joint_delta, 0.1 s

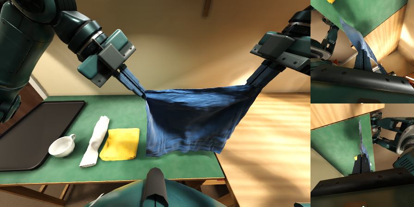R joints 111 65 -72 113 125 -105 -31, 343 -235 1160, -1 30 -96, -100 -2 1, 2. L joints 86 36 -47 119 108 -91 -52, 348 43 1159, 5 -59 -81, 64 -60 47, 2. Torso joints 372. Base. Head 0 40. Camera 114 0 1310, 77 0 -64, 0 -100 0

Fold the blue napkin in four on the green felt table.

R499502500503500501502502 L490498512506494497416498 B500500500
